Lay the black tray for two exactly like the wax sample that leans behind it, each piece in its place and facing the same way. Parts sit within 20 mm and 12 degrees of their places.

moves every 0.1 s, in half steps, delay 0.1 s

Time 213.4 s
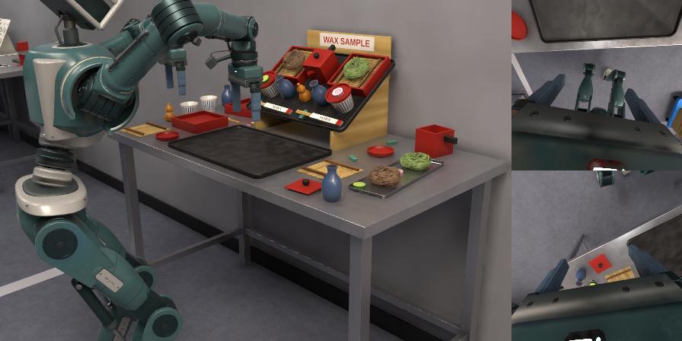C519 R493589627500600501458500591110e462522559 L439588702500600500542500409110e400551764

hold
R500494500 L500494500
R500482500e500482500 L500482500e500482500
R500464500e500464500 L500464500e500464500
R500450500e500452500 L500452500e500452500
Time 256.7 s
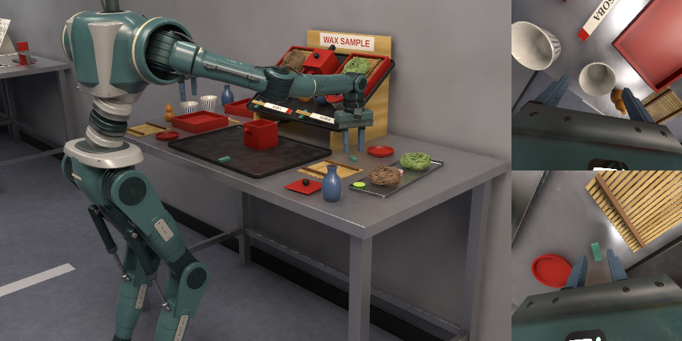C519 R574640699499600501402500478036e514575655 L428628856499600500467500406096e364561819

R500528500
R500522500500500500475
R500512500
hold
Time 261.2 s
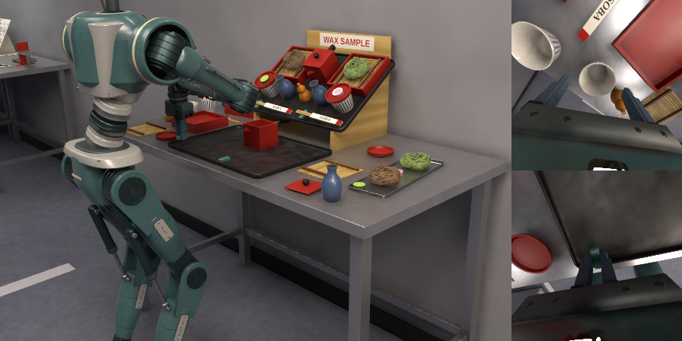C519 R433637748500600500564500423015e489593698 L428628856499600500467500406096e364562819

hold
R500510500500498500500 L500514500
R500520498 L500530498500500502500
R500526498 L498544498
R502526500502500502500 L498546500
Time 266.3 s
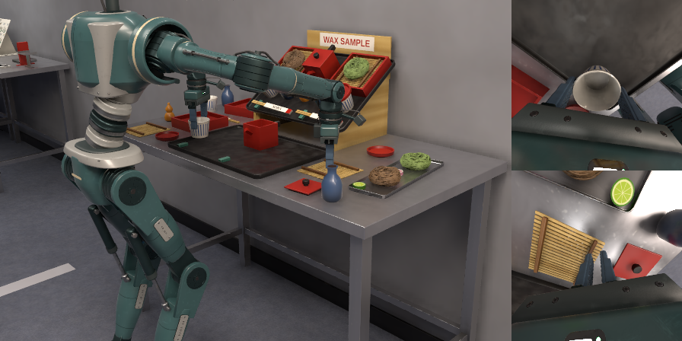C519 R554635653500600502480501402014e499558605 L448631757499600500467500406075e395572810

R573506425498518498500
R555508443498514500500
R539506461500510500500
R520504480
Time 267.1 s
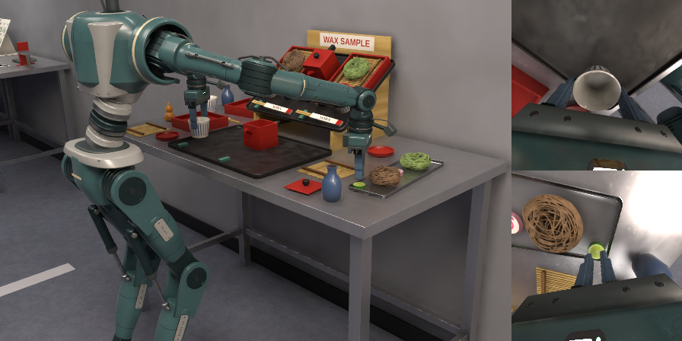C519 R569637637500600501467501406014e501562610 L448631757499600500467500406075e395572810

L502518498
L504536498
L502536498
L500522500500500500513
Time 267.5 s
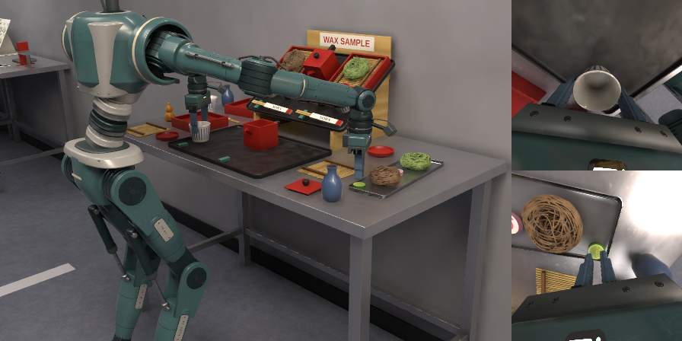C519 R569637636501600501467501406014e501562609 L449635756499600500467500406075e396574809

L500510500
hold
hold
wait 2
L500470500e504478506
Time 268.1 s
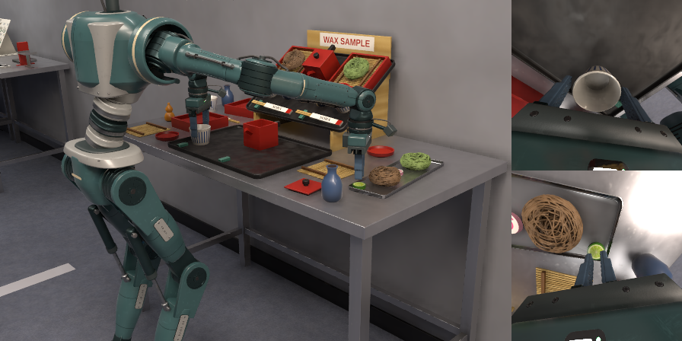C519 R569637636501600501467501406014e501562609 L449637756499600500467500406088e395575809

L496442502
L484446508502492502500
L468472519502486506518
L448488531502476510500
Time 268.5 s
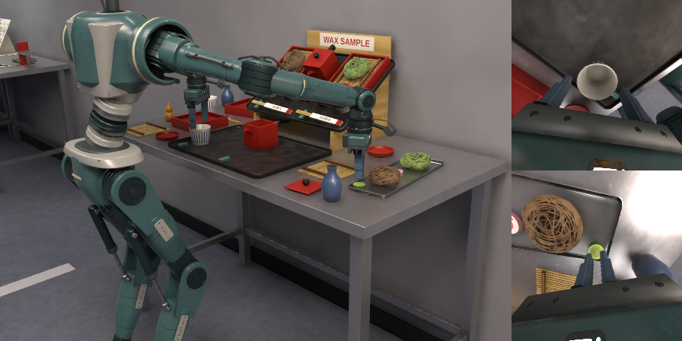C519 R569637636501600501467501406014e501562609 L448629757499600501469500405088e395570810

L431498543502468512500
L413512551502460516500
L405522556500456518500
L411530551500460516500
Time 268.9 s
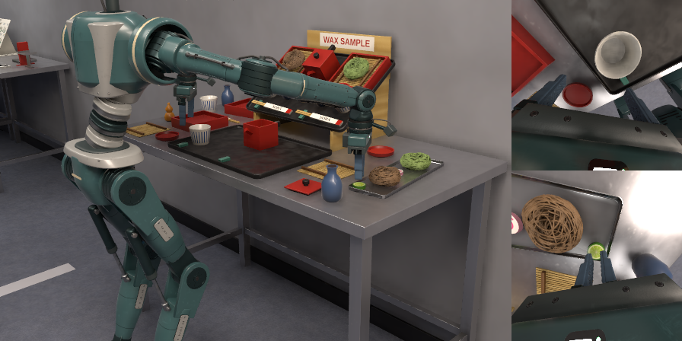C519 R569637637501600501467501406014e501562609 L434628766490600501490500400106e383570815

L425532543498466514500
L445532533498476512500
L464528521500484508500
L484518510500492504500
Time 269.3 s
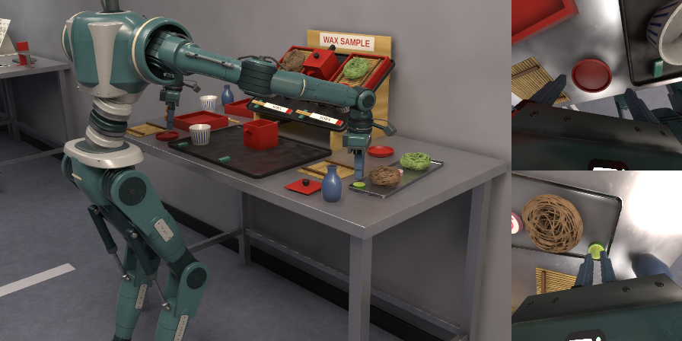C519 R569637637501600501467501406014e501562609 L418635775480598497515500401106e366570817

hold
hold
hold
hold
L500512500
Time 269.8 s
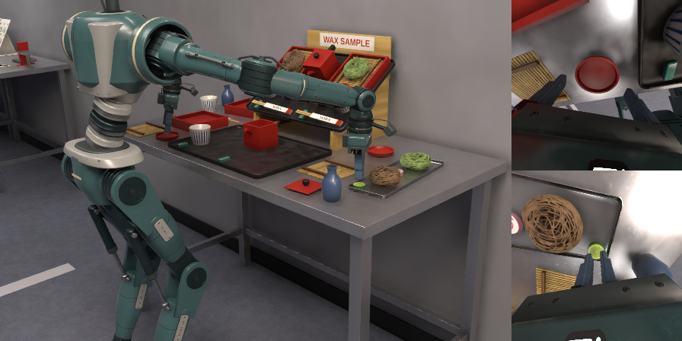C519 R569637637501600501467501406014e501562609 L416637776479598496519500402106e364571817

L500524502502500500500
L498534502
L500536500
L500532500e502508498
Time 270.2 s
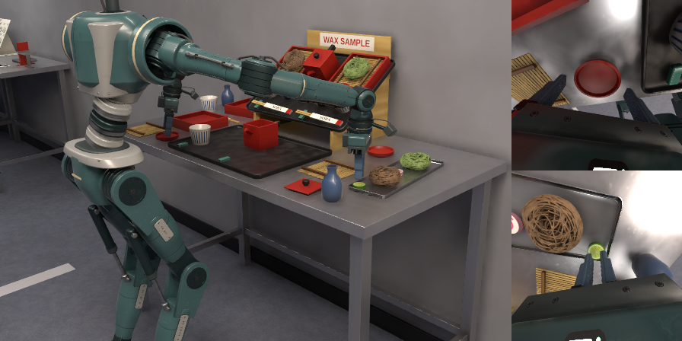C519 R569637637501600501467501406014e501562609 L416641777479598497518501402106e364573816

L500524500500500498477e502500500
L500512500
L500504500500500500500
hold
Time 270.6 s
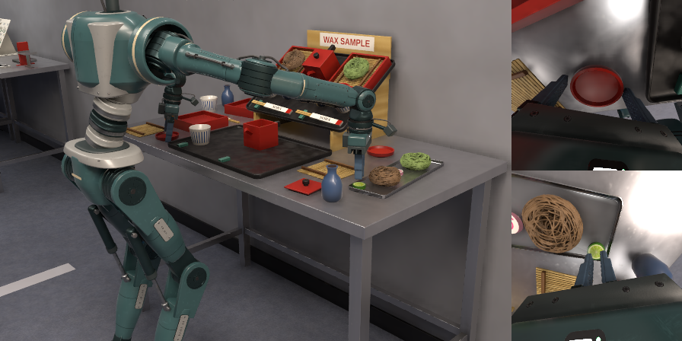C519 R569637637501600501467501406014e501562609 L415646776479598497518501402091e365574816

hold
hold
L500500500500500500495
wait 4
L500472500
L502444498
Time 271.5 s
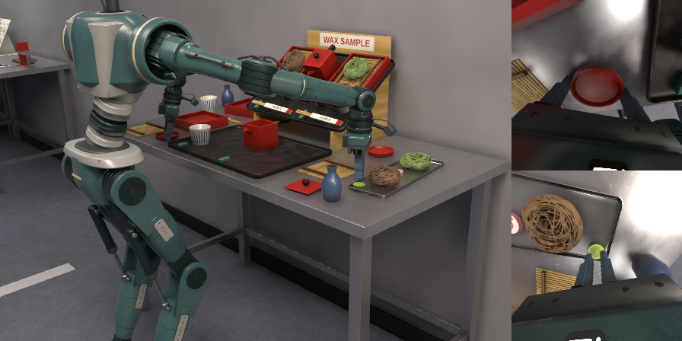C519 R569637637501600501467501406014e501562609 L416646776479598497518501402087e365574816

L514430492
L530432482
L552434469
L569440459
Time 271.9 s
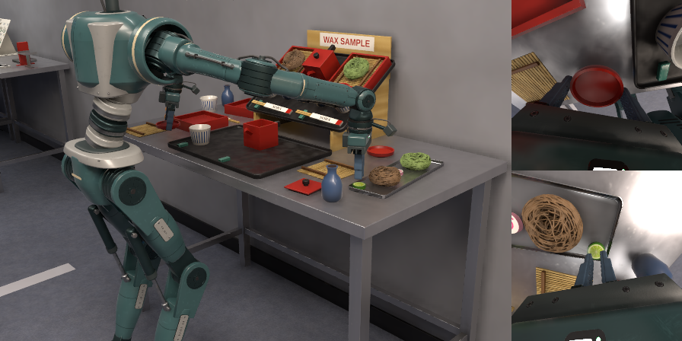C519 R569637637501600501467501406014e501562609 L419634775479598497519501402087e367570817

L583458449
L591476445
L585486449
L575490457
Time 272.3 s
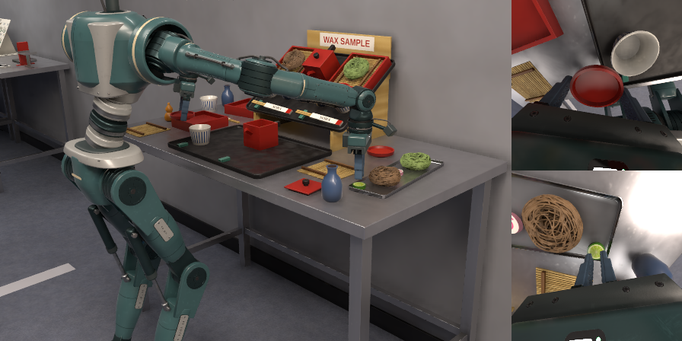C519 R569637637501600501467501406014e501562609 L437624763479598496519500402087e393569812

L555492467
L540492477
L520494488
hold
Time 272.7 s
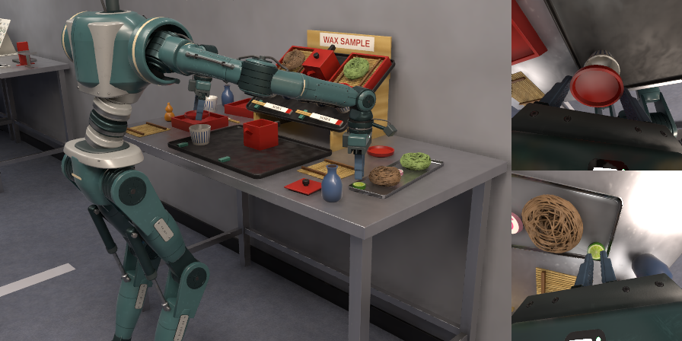C519 R569637637501600501467501406014e501562609 L448622757479598496519500402087e402569807

L500500500
hold
L500502500
R500508502 L500514500e500498500
R500514504 L500526500
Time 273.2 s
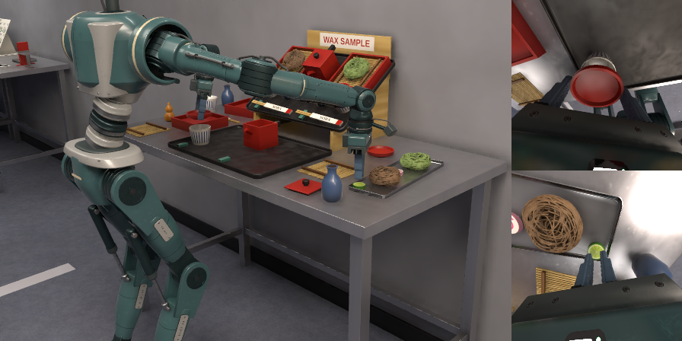C519 R569637637501600501467501406014e501562609 L448622757479598496519500402087e402569807

R500522504 L500536500
R500522500 L500540500
R500520498 L500536500500500498500
R500516500 L500524500500500498512
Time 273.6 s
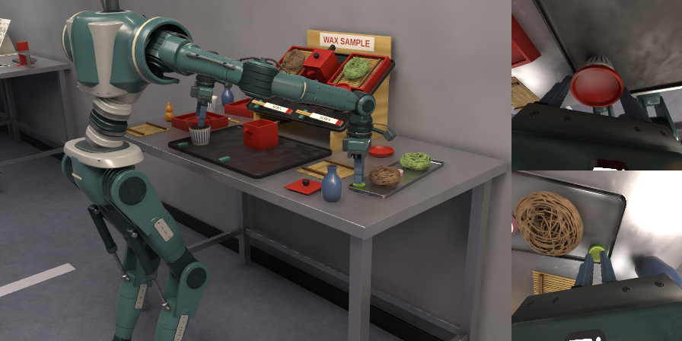C519 R569641637501600501467501406014e502563611 L448629757479598496519500402087e402572806

L500512500
hold
hold
hold
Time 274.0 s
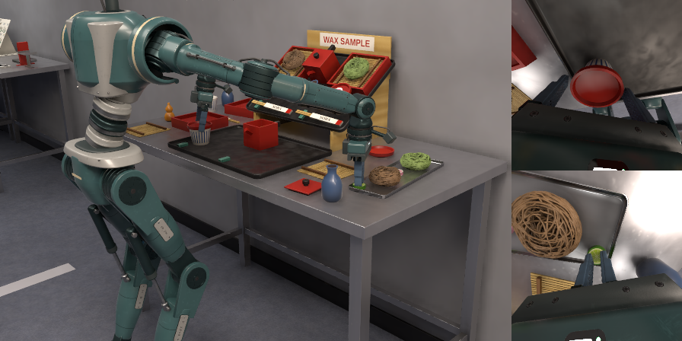C519 R569642637501600501467501406014e502564611 L448632757480598496519500402099e401573806

hold
L500476500
R502508500 L502452502
R508508494 L504452518500488500500
R514506488 L507468536502474498460
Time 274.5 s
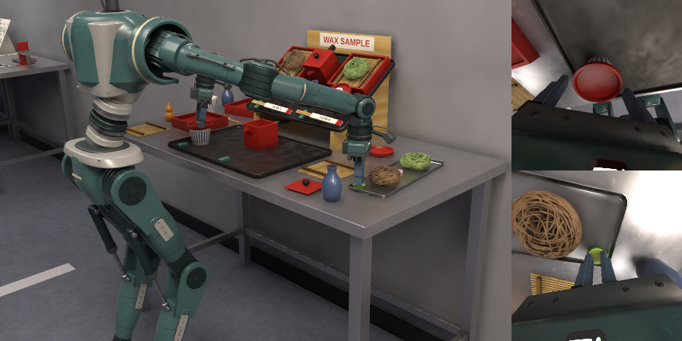C519 R569642637500600501467501406014e502564611 L448628757480598496519500402099e401571807

R520508482 L513480560502458496460
R522508480 L517482580502444494460
R518506484 L520486600502432494460
R512506490 L522494612504424494461
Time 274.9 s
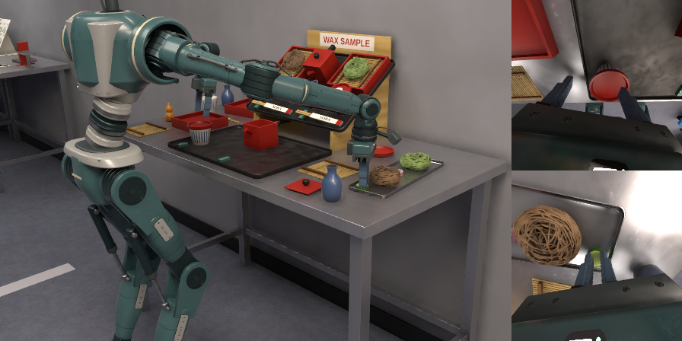C519 R572642634500600501467501406014e503565613 L450622769484598492545500411079e395568811

R506496496500500500500 L524506620506420494500
R502482498 L524516620508418496500e464494513
R500464500500492500500e496478488 L522520620508418496500
R498454500500482500540 L520522622508418496500
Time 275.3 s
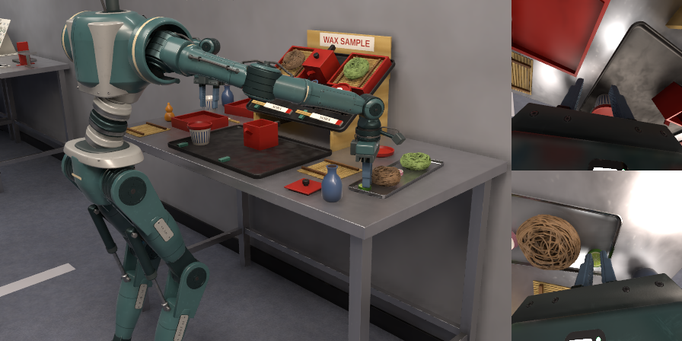C519 R574640633500600501467501406014e504564613 L455624796494599490590501456040e384567815

R500464500500468500500 L520524624508420498500
R500484500500454500500 L520526624510420500500
R500498500500442500500 L520528622510420500500
R498504500500434500500 L518530620510420500500
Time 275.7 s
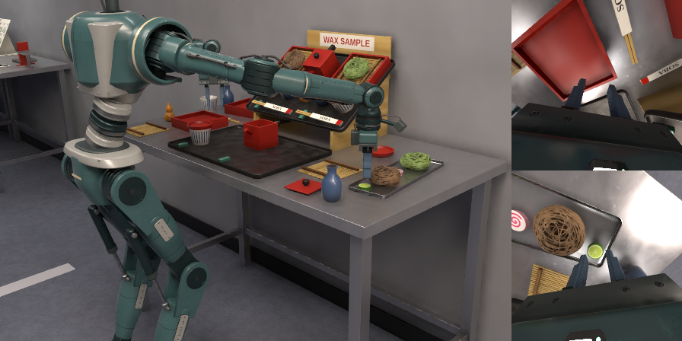C519 R574634633500600501488501401037e503562612 L458628818499600493600501506040e384568815

R498506502500430500500 L516534608508428502500
R498508502500432500500 L515536590506442502500
R500508500500438500500 L511540562506460502500
R498506500500446500500 L507538536504476502500
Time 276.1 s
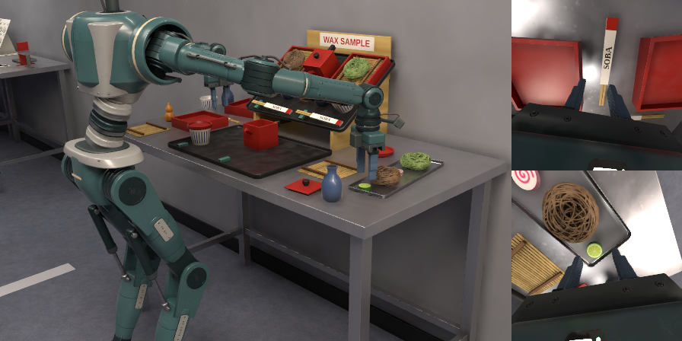C519 R573635633500600501536501407054e503562612 L461635841499600498584502555040e394569811

R498506500500458500500 L504526514504490500500
R500506500500470500500 L504510504
R500504500500484500500
L502500500500500500500
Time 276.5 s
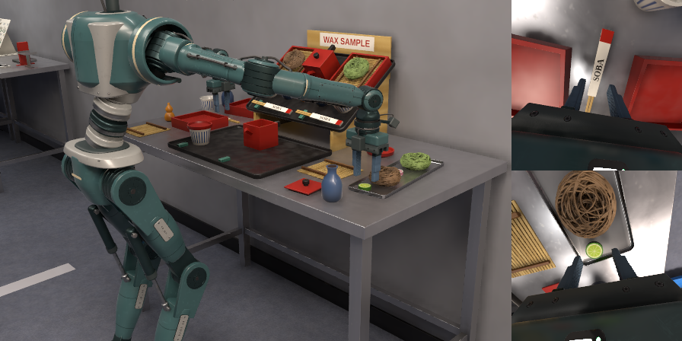C519 R573637633500600501564500423054e503562612 L462641845499600500577501564040e398571808

hold
hold
hold
hold
R498506504502500500493
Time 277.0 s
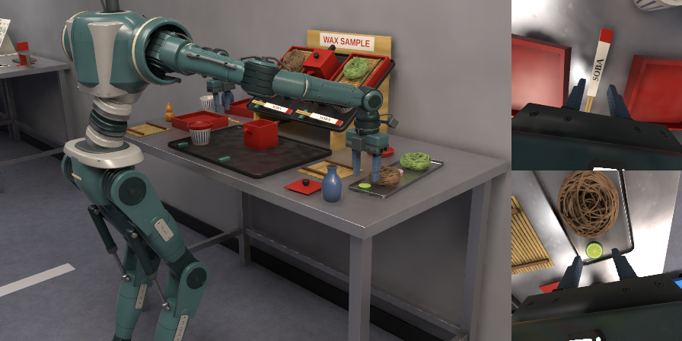C519 R573637633500600501565500424054e503562612 L462641845499600500577501564040e399571808

R496514506
R496526506502500500500
R498536502
R500534500
